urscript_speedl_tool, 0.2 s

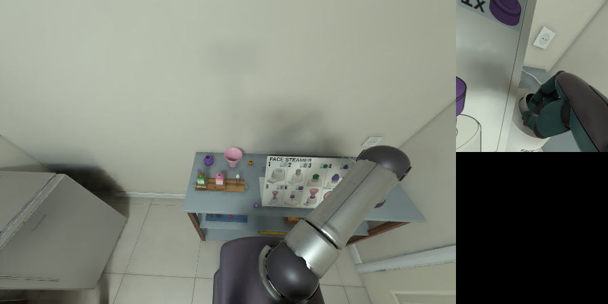R 687 769 443, 14 93 34, 65 -34 67, 0, tips 17 38 122, 17 54 123, 7 43 72, -10 40 64, -21 40 58. Base. Head 0 49. Camera 874, 0 75 66, 100 0 0

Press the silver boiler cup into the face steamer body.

speedl(in_tool([0.005, 0.011, -0.064, 0.00, 0.00, 0.00]), a=5)
rq_move(222)
set_thumb([-0.002, -0.016, 0.001])
set_index([0.000, 0.014, 0.003])
set_middle([0.000, -0.005, -0.004])
set_ring([0.000, 0.000, 0.000])
set_little([0.000, 0.000, 0.000])
set_base([0.000, 0.000, 0.00])
set_head([0.00, 0.00])
